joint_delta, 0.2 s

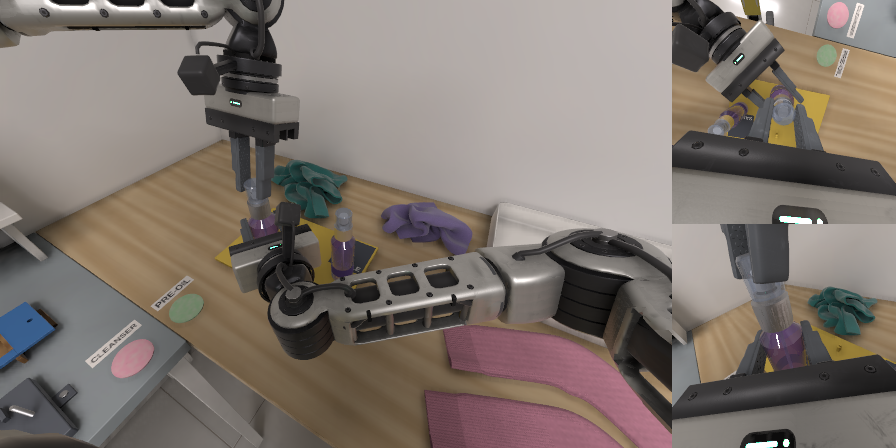R joints 74 -4 -104 105 -12 -71 -85, 402 220 1002, 76 63 -15, 64 -77 0, 43. L joints 124 43 -112 99 -57 100 37, 390 211 1084, -25 7 -97, 26 97 0, 27. Torso joints 410. Base. Head 15 42. Camera 121 21 1290, 72 19 -67, 25 -97 0

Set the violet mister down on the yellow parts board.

R500500500500500500500490 L493502498505494492502494 B500500500 E500499
